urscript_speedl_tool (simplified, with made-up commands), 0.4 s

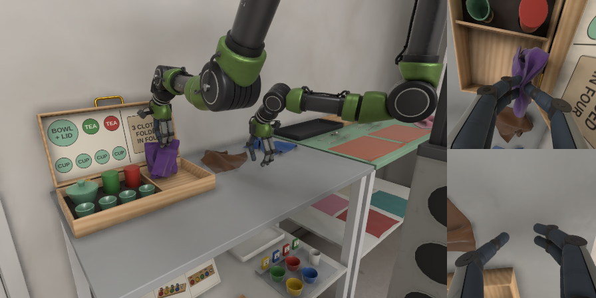R 122 358 931, 0 100 0, 59 0 -80, 40, tips 0 -29 146, 12 28 147, -12 28 147. L -216 296 945, 0 100 0, -68 0 73, 0, tips 0 11 147, 12 -6 148, -12 -5 147. Base. Camera 1290, 0 32 95, 100 1 0

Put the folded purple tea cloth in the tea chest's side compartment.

right: speedl(in_tool([0.000, 0.000, 0.000, 0.00, 0.00, 0.00]), a=5)
right: rq_move(175)
right: set_thumb([0.000, 0.000, 0.000])
right: set_index([0.000, 0.000, 0.000])
right: set_middle([0.000, 0.000, 0.000])
left: speedl(in_tool([0.000, -0.013, 0.047, -0.02, 0.00, -0.02]), a=5)
left: rq_move(255)
left: set_thumb([0.000, 0.000, 0.000])
left: set_index([0.000, 0.000, 0.000])
left: set_middle([0.000, 0.000, 0.000])
set_base([0.000, 0.000, 0.000])
